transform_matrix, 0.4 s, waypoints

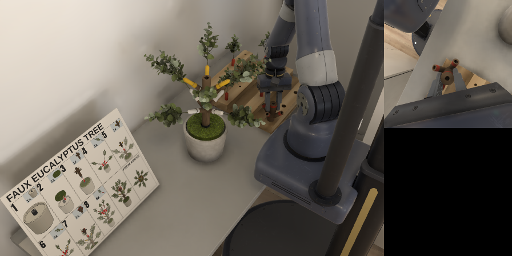R 264 -145 102, -18 18 -97, 70 71 0, 26. Base. Camera -218 965 1173, 43 -56 -71, -80 -60 -1
matrix: -0.688 0.704 -0.176 0.264 0.681 0.710 0.178 -0.145 0.250 0.003 -0.968 0.102; gripper: 0.026
base: 0.000 0.000 0.000

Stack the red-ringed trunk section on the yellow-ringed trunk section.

matrix: -0.666 0.728 -0.164 0.248 0.708 0.686 0.171 -0.185 0.237 -0.003 -0.971 0.255; gripper: 0.000
